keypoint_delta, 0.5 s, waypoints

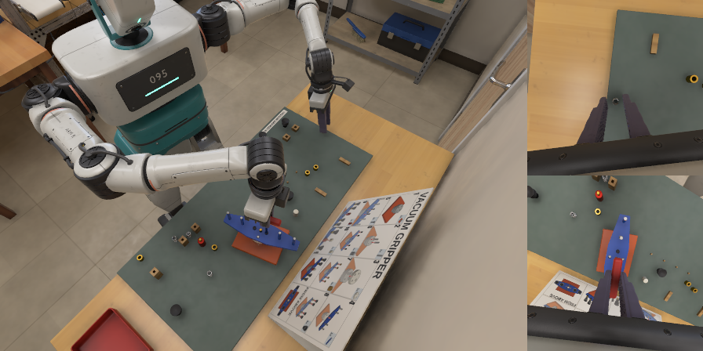R -3 679 286, 0 100 0, 34 0 94, 15. L 204 813 695, 19 98 -8, -39 0 -92, 30. Base. Camera 863, -1 86 52, 100 2 0

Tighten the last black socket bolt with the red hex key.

R500505500495499522505500478 L500500500 B500500500
